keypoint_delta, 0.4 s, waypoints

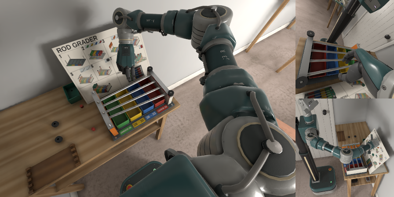R -76 473 427, 0 100 1, 0 1 -100, 42, tips 15 18 125, 24 75 126, 6 75 125, -10 40 66, -21 39 59. Base. Head -32 59. Camera 628, 0 86 52, 100 0 0

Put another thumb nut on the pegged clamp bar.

R451496453476500489526499509t500500500i500500500m500500500r500500500l501500500 B500500500
